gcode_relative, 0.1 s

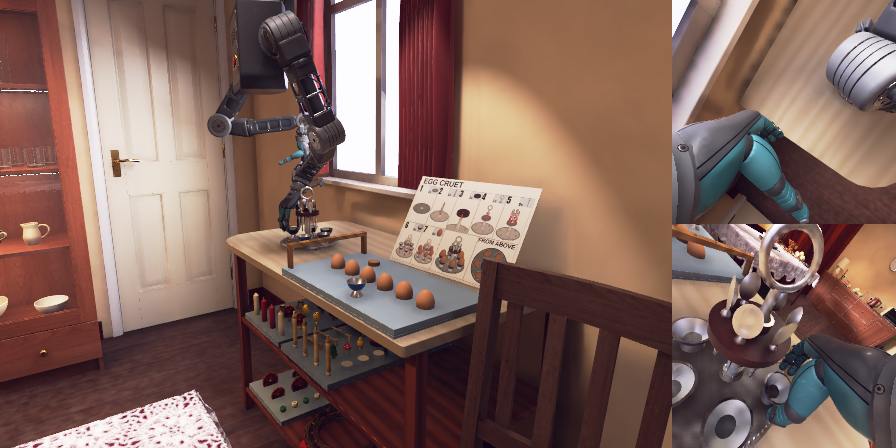R 93 4 60, 0 0 -100, -78 -62 0, 58, tips 15 10 125, 24 84 126, 6 83 125, -10 40 65. L 143 242 243, -70 11 -71, -71 5 70, 96, tips 15 12 123, 21 -106 124, 4 -106 125, -13 -107 122. Base. Camera -224 -1690 436, 27 94 -21, 96 -28 -1

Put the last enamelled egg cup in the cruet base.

T1 G91 G1 X-3.3 Y-3.2 Z16.3 A0.0 B0.0 C-1.0 S59.4
